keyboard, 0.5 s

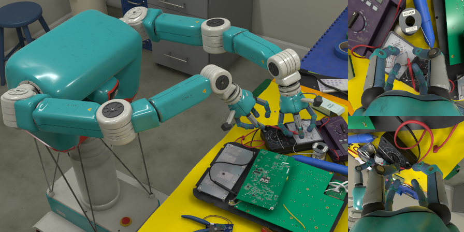R 193 934 1089, 60 80 9, -15 0 99, 39, tips 0 -26 123, 27 0 123, 0 26 123, -27 0 123. L 309 955 1059, 25 93 -25, -6 -24 -97, 41, tips 0 27 123, 26 0 123, 0 -27 123, -27 0 123. Camera 1010, -4 64 77, 100 6 0

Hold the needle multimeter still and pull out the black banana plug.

R> d20 f26 w4 L> z23
